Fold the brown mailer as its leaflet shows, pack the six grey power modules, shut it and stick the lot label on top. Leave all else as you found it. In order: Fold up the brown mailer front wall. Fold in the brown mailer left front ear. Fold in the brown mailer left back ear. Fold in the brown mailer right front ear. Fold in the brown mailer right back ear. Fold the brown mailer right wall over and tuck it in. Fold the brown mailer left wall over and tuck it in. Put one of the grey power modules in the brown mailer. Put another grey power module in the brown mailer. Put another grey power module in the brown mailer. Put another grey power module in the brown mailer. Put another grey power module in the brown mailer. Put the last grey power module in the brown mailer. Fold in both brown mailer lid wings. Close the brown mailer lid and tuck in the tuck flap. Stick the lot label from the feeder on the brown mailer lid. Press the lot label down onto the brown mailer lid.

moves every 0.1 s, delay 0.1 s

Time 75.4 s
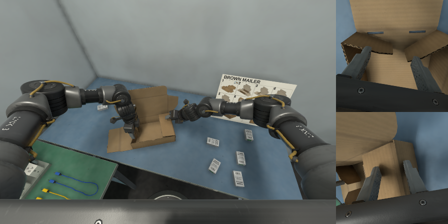C552 R501669369453580538588543517040e586586322 L449671345500600499506501600069e401574322 E500552

R500518501505500471500
R502522502504500474500
R504525502504500478500
R506524503503500484500
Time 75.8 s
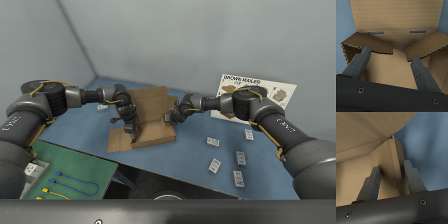C552 R501676368482588543598510519041e567584325 L450671345500600499506501600070e401574322 E500552

R507522503502500489500
R506514503
R503508501500500497500
hold
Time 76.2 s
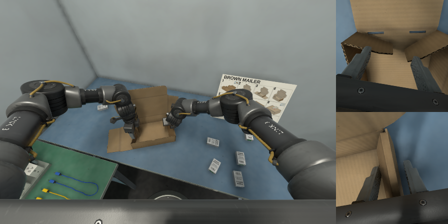C552 R503682369490589545598501520041e561586324 L449671345500600499506501600070e401574322 E500552

hold
R500501502
R500502502498500499495 L498506499502500500495
R501504501495500499500 L498495499
R501506501492500498500 L494485498501503500500
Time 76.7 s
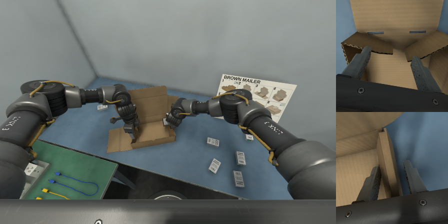C552 R503682369491589544598500520041e560586324 L449671345500600499506501600070e401574322 E500552

R502506500491501498495 L486477497501506500495
R502504498493500498500 L475479493501511500500
R501502498497500499495 L464486490501516499495
L456493489501520499500
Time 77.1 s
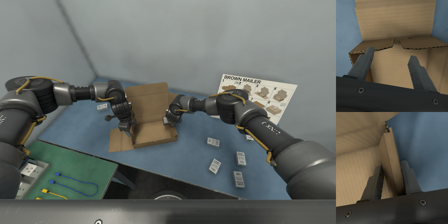C552 R504684368493594534598500520028e557586323 L442663342500600500517500599055e390568318 E500552

R499501500500500500495 L453495488500521500495
L456499491500522500500
R500501500500500500495 L458505496500525501500
L463513502499527501500e484498488
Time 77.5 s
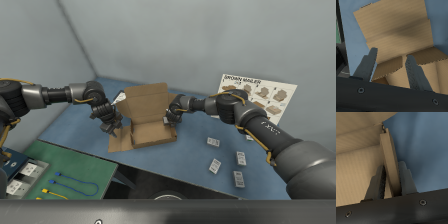C552 R504684368493594533598500520020e557586323 L424661338501600501545499589050e376565309 E500552

R500500500500500499495 L468520507499527502500e493502494
L472524511499527502500e500506499
R500500501500500500495 L474526512499527502500e503507501
L475525513499527502500
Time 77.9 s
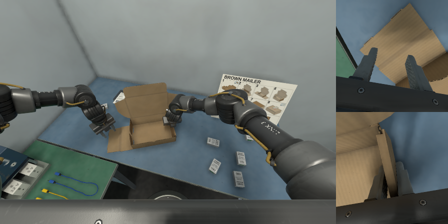C552 R504684368493594533598500520013e557586323 L411669341498600499575502566050e375566308 E500552

R501500500500500500497 L474525513499527502500
L474525512499527502500
R500500500500500499497 L474525512499527502500
L480519510499522501500
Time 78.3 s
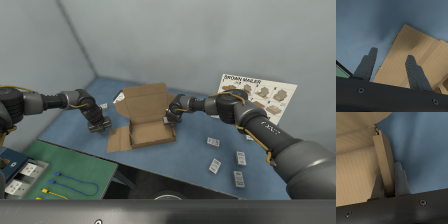C552 R504684368493594533598500520010e557586323 L401680346495600498594505534050e378570309 E500552

L489510505500512501500
hold
R501500499
hold
